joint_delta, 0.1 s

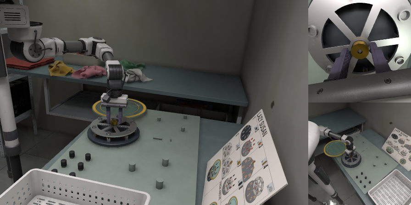R joints -21 88 100 127 98 83 20, 516 -258 82, 0 -1 -100, -80 61 0, 39. Torso joints 639. Base. Camera 39 -1178 579, 56 74 -36, 81 -58 7

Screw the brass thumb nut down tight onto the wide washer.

R500489495501507511244500 B500500500
